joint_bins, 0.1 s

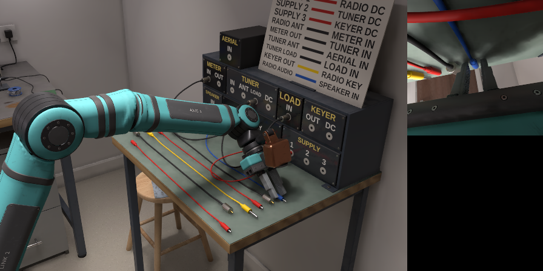R joints 8 24 85 -48 77 106, 847 -273 16, -11 -72 -69, 99 -16 0, 21. Camera 15 -841 688, 62 64 -45, 72 -70 -1

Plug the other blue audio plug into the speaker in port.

128 128 128 128 128 128 0
